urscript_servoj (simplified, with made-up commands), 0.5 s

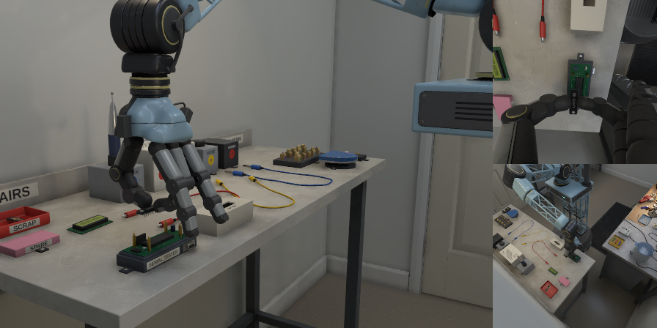R joints -9 67 65 102 109 -62 97, 484 526 78, 1 0 -100, -100 -9 -1, 8, tips 0 -18 158, 30 106 172, 0 14 160, -30 95 177. Torso joints 556. Base. Camera -66 1050 306, 57 -80 -21, -82 -58 1
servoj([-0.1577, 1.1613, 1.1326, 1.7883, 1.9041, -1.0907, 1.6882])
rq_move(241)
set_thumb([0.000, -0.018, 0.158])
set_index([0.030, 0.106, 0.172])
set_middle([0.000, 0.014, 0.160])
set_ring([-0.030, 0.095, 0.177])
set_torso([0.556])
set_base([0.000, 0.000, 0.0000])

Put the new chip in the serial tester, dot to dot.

servoj([-0.1655, 1.1858, 1.1083, 1.8049, 1.8760, -1.0653, 1.7137])
rq_move(255)
set_thumb([0.000, -0.012, 0.154])
set_index([0.030, 0.108, 0.171])
set_middle([0.000, 0.004, 0.154])
set_ring([-0.030, 0.094, 0.177])
set_base([0.000, 0.000, -0.0001])
